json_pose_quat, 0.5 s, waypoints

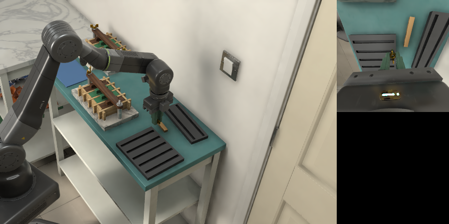R 544 -282 93, 0 0 -100, 98 -20 0, 16. Base. Camera -471 -981 1234, 63 40 -66, 59 -80 7
{"arm": {"position": [0.544, -0.282, 0.093], "rotation": [0.002, 0.774, 0.633, -0.001], "gripper": 0.016}, "base": [0.000, 0.000, 0.000]}

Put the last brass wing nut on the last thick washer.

{"arm": {"position": [0.528, -0.168, 0.134], "rotation": [0.001, 0.777, 0.630, -0.002], "gripper": 0.008}}
